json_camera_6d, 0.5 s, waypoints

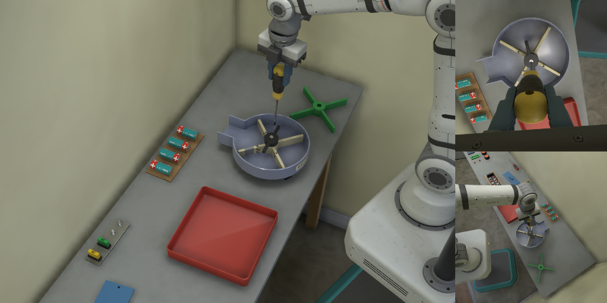R 130 -187 1448, 0 66 75, 80 45 -39, 31. Base. Camera 1268, 0 -66 -75
{"arm": {"position": [0.130, -0.187, 1.448], "rotation": [0.596, -0.605, 0.528, 0.803, 0.449, -0.392], "gripper": 0.031}, "base": [0.000, 0.000, 0.000]}

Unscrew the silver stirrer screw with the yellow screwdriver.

{"arm": {"position": [0.141, -0.169, 1.449], "rotation": [0.997, 0.054, -0.053, -0.076, 0.751, -0.656], "gripper": 0.000}, "base": [0.000, 0.000, 0.000]}
